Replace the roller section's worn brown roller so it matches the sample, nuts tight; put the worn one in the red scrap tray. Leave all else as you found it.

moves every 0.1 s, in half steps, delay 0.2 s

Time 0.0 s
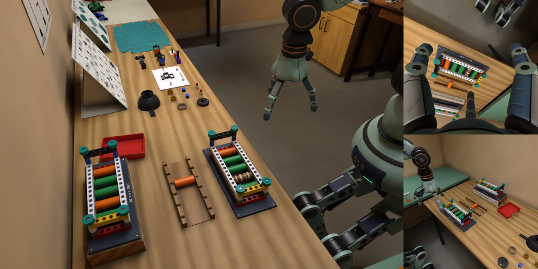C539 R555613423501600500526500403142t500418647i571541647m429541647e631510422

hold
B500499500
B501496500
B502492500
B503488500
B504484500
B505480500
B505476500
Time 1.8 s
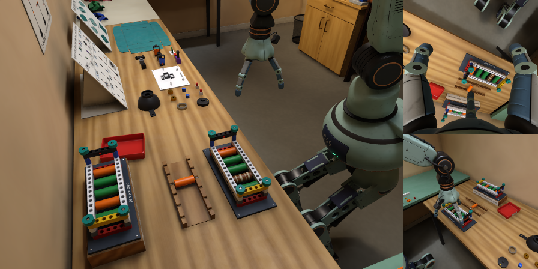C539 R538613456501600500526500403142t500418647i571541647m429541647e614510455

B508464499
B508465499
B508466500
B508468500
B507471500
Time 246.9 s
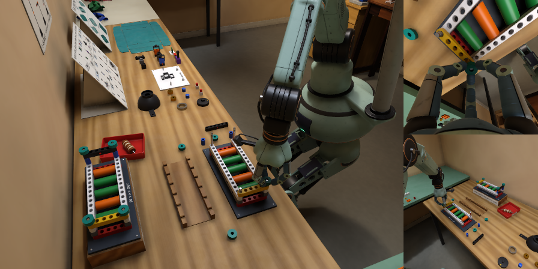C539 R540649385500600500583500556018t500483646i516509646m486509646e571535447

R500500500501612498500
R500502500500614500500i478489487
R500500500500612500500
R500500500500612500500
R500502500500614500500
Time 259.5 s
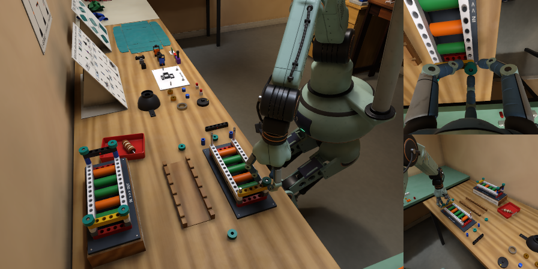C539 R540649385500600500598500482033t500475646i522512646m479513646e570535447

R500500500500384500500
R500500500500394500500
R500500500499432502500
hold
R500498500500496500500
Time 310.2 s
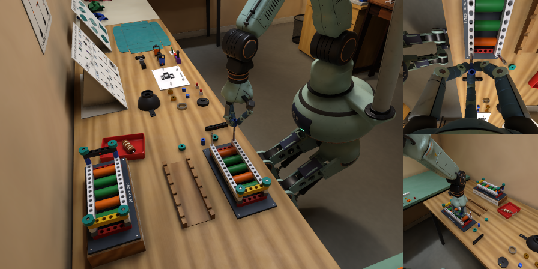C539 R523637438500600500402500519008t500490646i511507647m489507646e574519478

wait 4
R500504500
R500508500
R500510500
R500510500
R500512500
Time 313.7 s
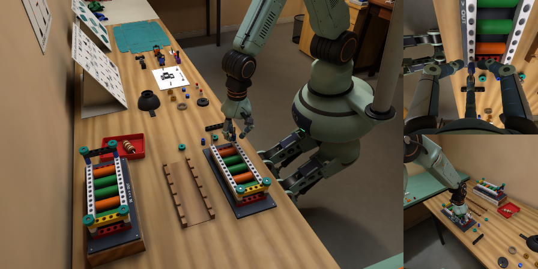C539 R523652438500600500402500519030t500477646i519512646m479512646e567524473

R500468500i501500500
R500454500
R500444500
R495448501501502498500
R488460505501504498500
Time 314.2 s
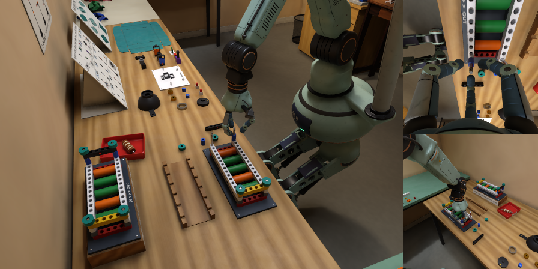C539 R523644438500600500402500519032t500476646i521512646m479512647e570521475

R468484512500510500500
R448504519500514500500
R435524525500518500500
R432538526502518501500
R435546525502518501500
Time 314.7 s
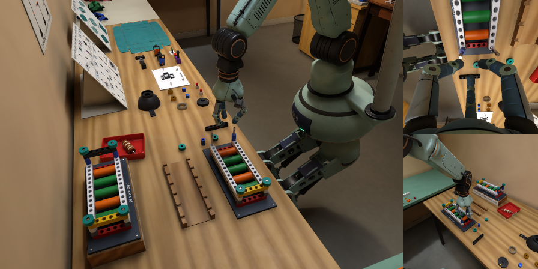C539 R515638441501600500404501527032t500476646i521512646m479512647e571520477

R438554524500518500500
R447558520499514502500
R459558516501512503500
R476548509
R491534504
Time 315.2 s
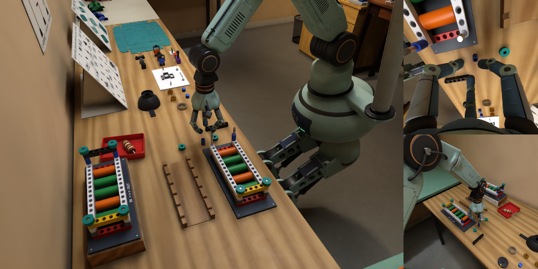C539 R498652447501600500409501542032t500476646i521512646m479512647e556530474

R497516501
hold
hold
hold
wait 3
R501512498t500505500i496498500m505497499
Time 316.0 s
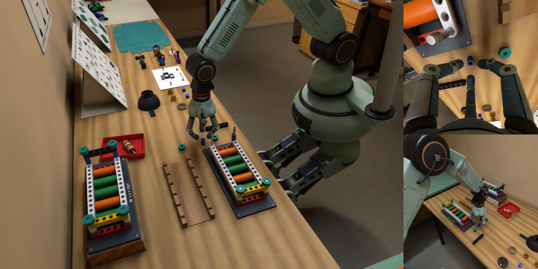C539 R496658448500600501410500543032t500476646i521512646m479512647e551535473

R503526499500502500500
R501530498i496498500m505497500
R500528500t500505500i496498500m504498500
R500518500t500505500i496498500m504498500
R500510500i496498500m504497500
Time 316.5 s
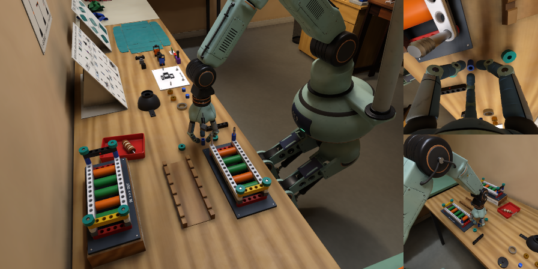C539 R496663447500600501410500544022t500481646i517510646m484509647e550537472

Rt500505500i496497500m504497500
Rt500505500i496497500m504497500
Ri496497500m505498500
Rt500502499i496498498m504498498
Rt500507496i490494494m510494494
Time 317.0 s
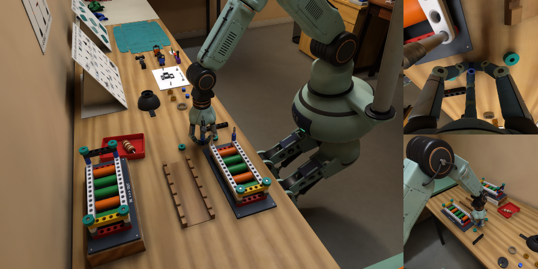C539 R496665448500600501410500544011t500487647i513508647m488507647e548539472

Rt500512493i484491489m516491489
hold
hold
Rt500511494
Ri485491491
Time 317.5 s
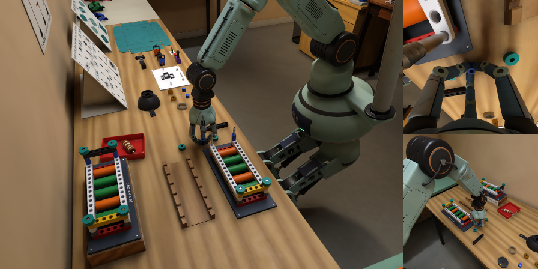C539 R496665448500600501410500544008t500488646i511507646m490505646e548539472

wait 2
R501482498
R502460497498498499500
R506434490498494499500i485490491m516494491
R509416480500490500500
R513410468502486501500
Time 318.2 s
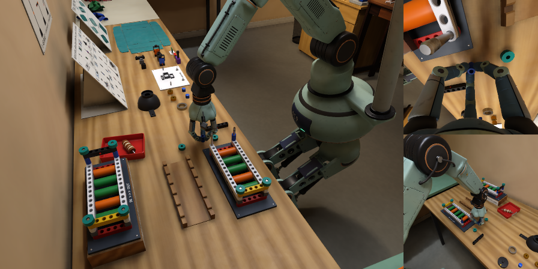C539 R497659447501600500410501543008t500488646i511507646m490505646e550536472

R517414462501482498500
R519422458501480498500
R520434456500480500500
R518462460500482500500
R513492468499484497500
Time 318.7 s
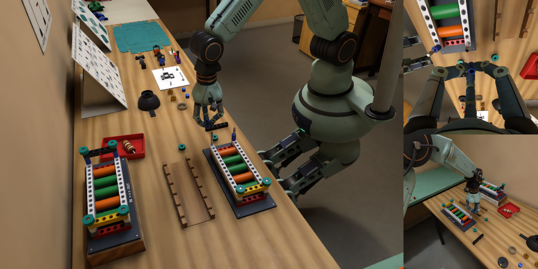C539 R501636438500600501404500528008t500489646i512507646m490505646e562527474

R508514482
R503526495500496500500
R501520498
hold
hold
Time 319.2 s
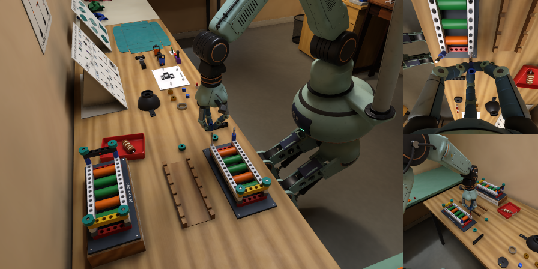C539 R504637432500600501402500519008t500489646i512507646m490505646e563526472

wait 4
R500502500
R502506501
R502508501
R500510500
R500512500
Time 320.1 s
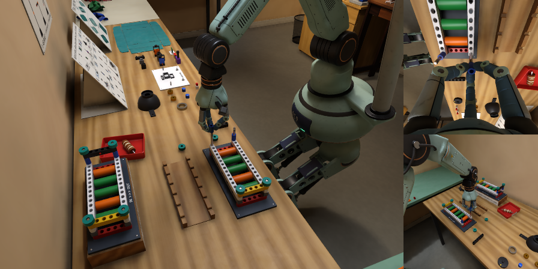C539 R504638432500600501402500519008t500489646i512507646m490505646e563527471

R500512500i484490490m516495491
R500510500
hold
hold
R500502500
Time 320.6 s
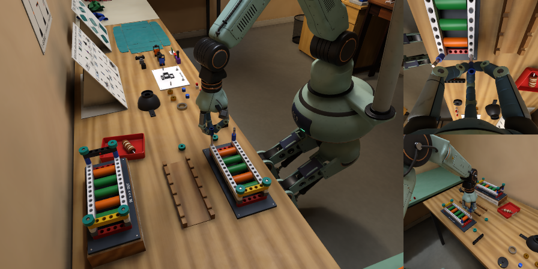C539 R504641432500600501402500519008t500489646i512507646m490506646e562528471

R500514500
R500528500
R500534500
R500532500
R500532500
R500530500
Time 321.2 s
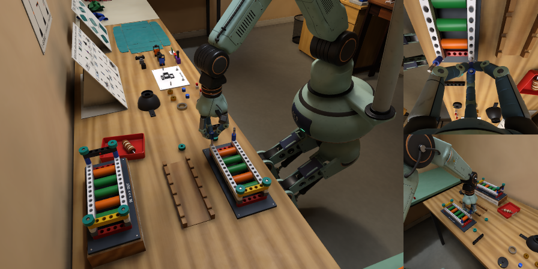C539 R504646432501600501402500519008t500489646i512507646m490506646e560530469

R500522500
R500512500
hold
hold
R500500500t500508496i487493493m511495494
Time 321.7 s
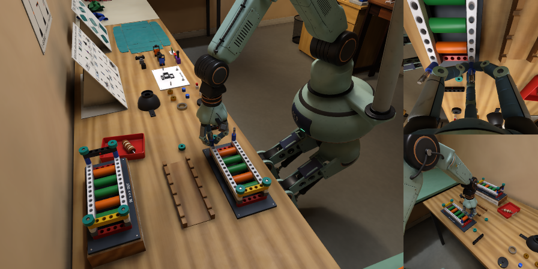C539 R504652432501600501402500519008t500489646i512507646m490506646e557532468

R500498500t500503499i496497498m504498498
R500496500t500499500i501500500m499501500
R500496500t500497500i503501500m498502500
Rt500495500i504502500m496503500
Rt500490500i508505500m491505500
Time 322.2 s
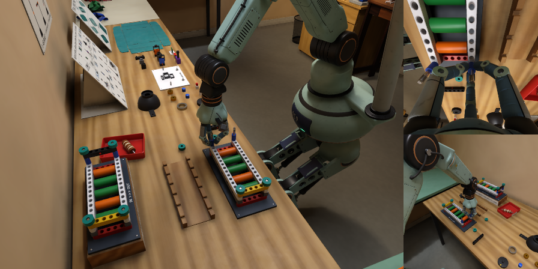C539 R504652432500600501402500519010t500488646i513507647m489506646e557532468

Ri506504500m492504500
Rt500495500i503502500
R500496500t500495500i504502500m495503500
R500484500
R500468500
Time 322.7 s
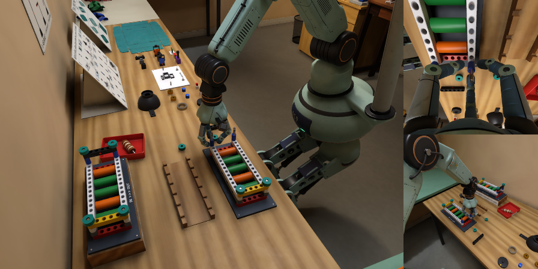C539 R504652432500600500402500519029t500477646i520512647m481511646e557532468

R500452500
R500442500
R499446502
R500456504500494500500
R503472515501474498500
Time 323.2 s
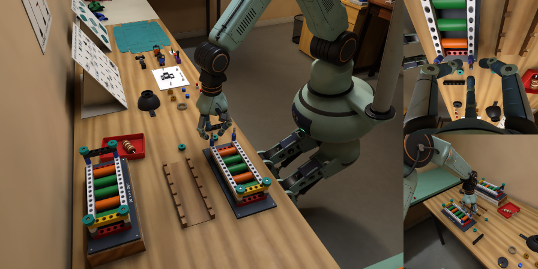C539 R504642432500600500402500519036t500474646i523513647m478513646e561528471

R504488530501452498500
R506504542500432500500
R508514551500420500500
R509520553500414500500
R508522555500414500500
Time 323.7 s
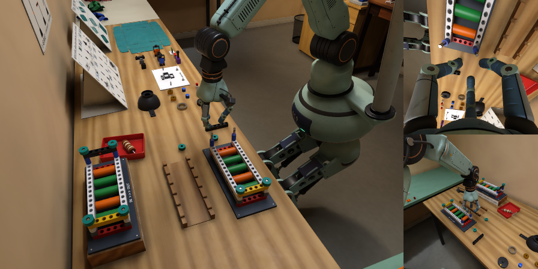C539 R505636438500600500401501485036t500474646i523513647m478513646e565524475

R508526555500414500500
R509530553500414500500
R509532553502414501500
R509534553502414501500
R509538553500416500500
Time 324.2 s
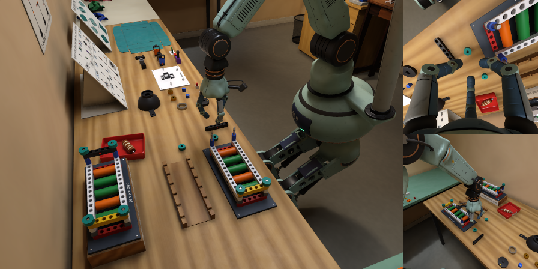C539 R507642453501600499443500418036t500474646i523513647m478513646e566523480

R508542551501420498500
R507544543502430501500
R506544533502442501500
R505538524502464501500
R502530513500482500500
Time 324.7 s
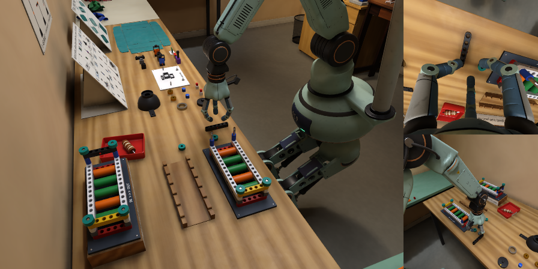C539 R509653466501600500515500401036t500474646i523513647m478513646e562524483

R501516503500494500500
R500504500
hold
hold
hold
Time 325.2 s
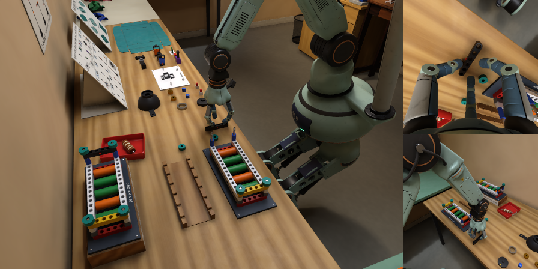C539 R510660469501600500532500405036t500474646i523513647m478513646e558527483

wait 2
R501512498500498500500
R502524497
R502530497
R502528501
R500520504
R499510506
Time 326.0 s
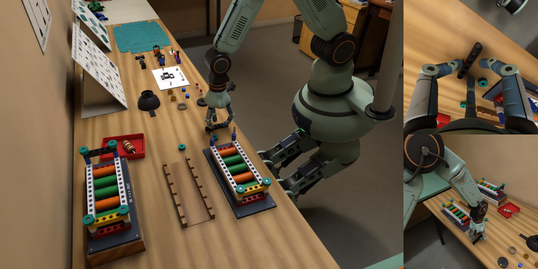C539 R510664469501600500533500406036t500474646i523513647m478513646e555529482

R497504505
hold
hold
hold
Rt500507502
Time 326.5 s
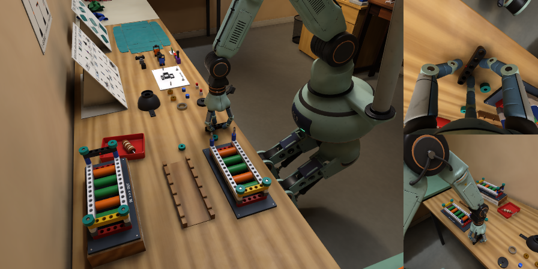C539 R510667470501600500533500406036t500474646i523513647m478513646e553531482

Rt500509500
Rt500510499
Rt500513496
Rt500513496
Rt500511497
Rt500510498
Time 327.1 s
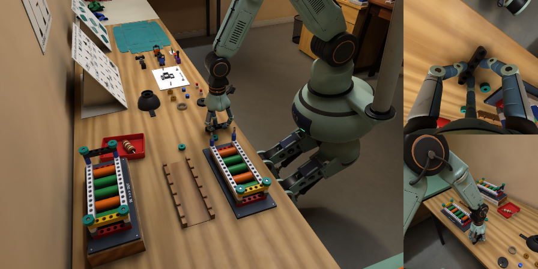C539 R510667470501600500533500406029t500486646i523514647m478514646e553531482

Rt500509499
Rt500510498
Rt500512496
hold
hold
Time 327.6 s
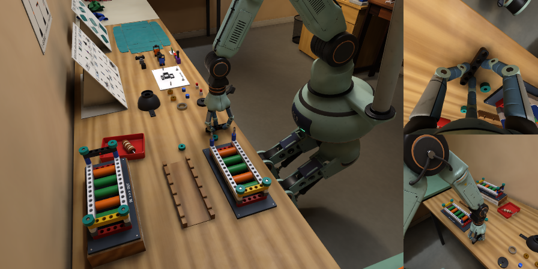C539 R510666470501600500533500406028t500491648i523517647m477517647e554531482

R501484498
R501464494
R502442476
R502428455498500499500
R506426437497500498500
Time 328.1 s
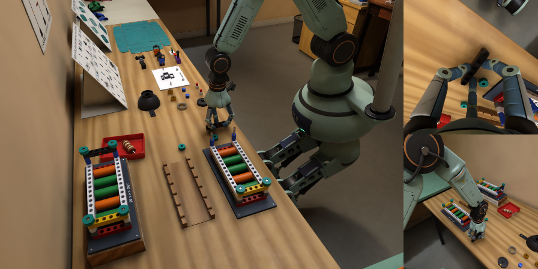C539 R510661469501600500533500406028t500492647i523518647m477519647e556529482

R506432425497500498500
R505438418497500498500
R507446414495500497500
R507458419494500499500
R506472430
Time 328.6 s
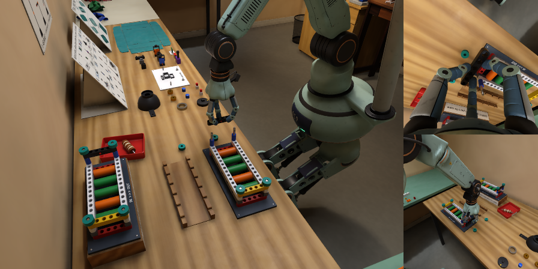C539 R512642450501600498533497406028t500492647i523518647m477519647e567522480

R505490450497500498500
R502506471
R500508488
hold
hold
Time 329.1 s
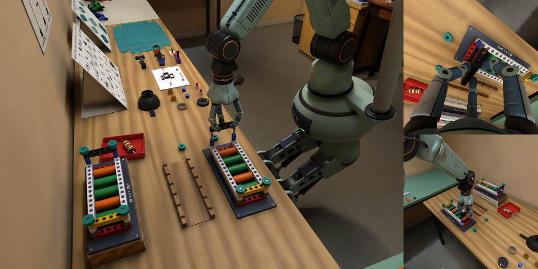C539 R513638436502600495533495406028t500492647i523518647m477519647e568522476

hold
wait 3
R500502500
R500504500
R500508500
R500510500
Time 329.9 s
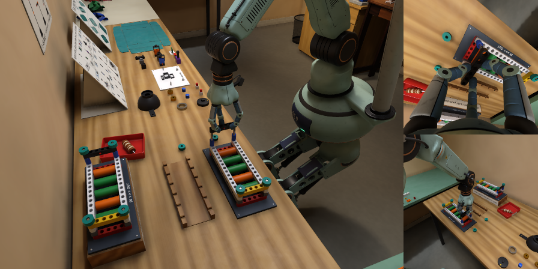C539 R513639436502600495533494406028t500492647i523518647m477519647e568522476

R500512500
R500512500
R500512500
R500500500
hold
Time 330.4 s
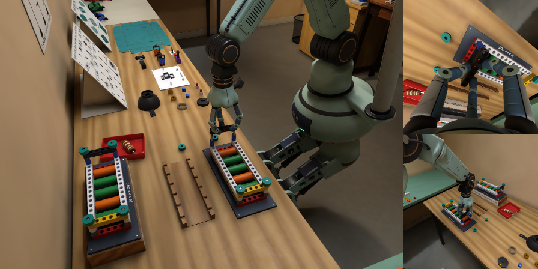C539 R513641436502600495533494406028t500493647i524519648m478519646e567523475

hold
hold
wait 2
R499500497
R498500496
R500500496
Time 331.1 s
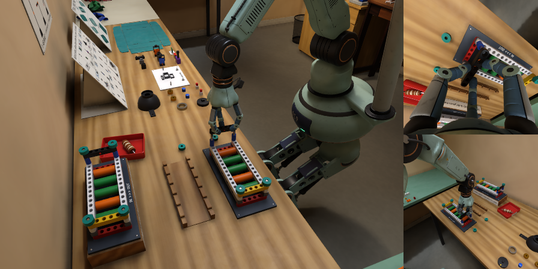C539 R513641436502600495533494406028t500493647i524519648m478519647e567523475

hold
R501500498
R503500499
hold
R502500501
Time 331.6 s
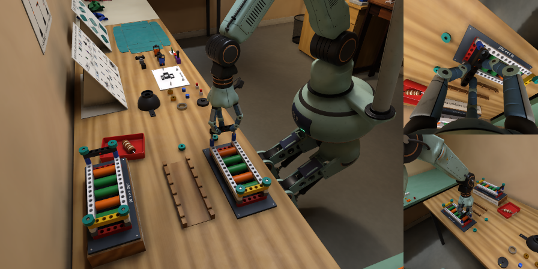C539 R513641436502600495533495406028t500492647i524518648m478519647e567523475

hold
R499502502
hold
R497500501
hold
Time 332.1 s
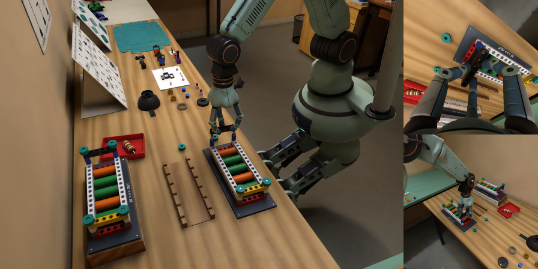C539 R513641436502600495533494406028t500493647i524518648m478520647e567523475

R496502500
R497502498
hold
R499502497
R501504498
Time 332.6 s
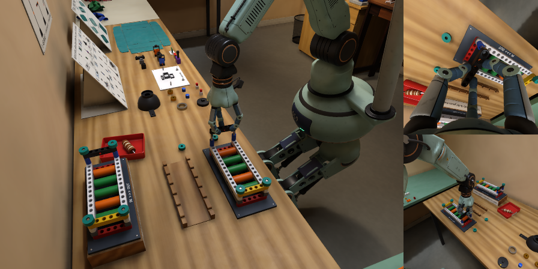C539 R513641436503600495533494406028t500493647i524519648m478520647e567523475

hold
hold
hold
R500494500
R500486500
R501488498
